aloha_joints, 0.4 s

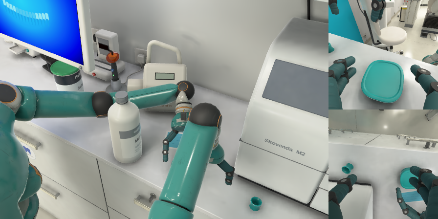R joints 105 36 -46 72 72 -103 -90, 625 -56 128, 15 8 -99, -79 61 -7, 100, tips 0 -59 145, 12 58 146, -12 58 146. L joints 81 34 -16 54 101 -98 4, 601 77 62, -23 -83 -50, -94 33 -11, 104, tips 0 61 146, 12 -60 147, -12 -60 147. Torso joints 389. Camera 381 -546 801, 18 75 -63, 97 -24 0
[1.413, 0.597, -0.286, 0.938, 1.757, -1.707, 0.065, 0.83, 0.000, 0.061, 0.146, 0.012, -0.060, 0.147, -0.012, -0.060, 0.147, 1.840, 0.625, -0.799, 1.252, 1.248, -1.806, -1.567, 0.79, 0.000, -0.059, 0.145, 0.012, 0.058, 0.146, -0.012, 0.058, 0.146, 0.389]

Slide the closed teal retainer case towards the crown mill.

[1.412, 0.579, -0.296, 0.877, 1.742, -1.703, 0.011, 0.83, 0.000, 0.061, 0.146, 0.012, -0.060, 0.146, -0.012, -0.060, 0.147, 1.840, 0.625, -0.799, 1.252, 1.248, -1.806, -1.567, 0.80, 0.000, -0.059, 0.146, 0.012, 0.058, 0.147, -0.012, 0.058, 0.147, 0.389]
